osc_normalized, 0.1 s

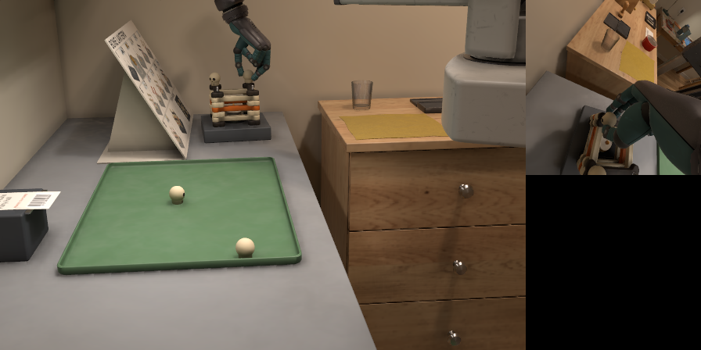R 685 -361 142, 24 4 -97, -95 -20 -25, 21, tips 15 28 122, 24 64 123, 7 63 123, -8 29 64, -17 31 57. Base. Camera -7 1170 431, 38 -87 -31, -92 -39 -2

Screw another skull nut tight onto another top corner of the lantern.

[0.000, 0.002, 0.002, 0.000, 0.000, -0.185, 0.88, 0.000, 0.000, 0.000, 0.000, 0.000, 0.000, 0.000, 0.000, 0.000, 0.000, 0.000, 0.000, 0.000, 0.000, 0.000, 0.000, 0.000, 0.000]
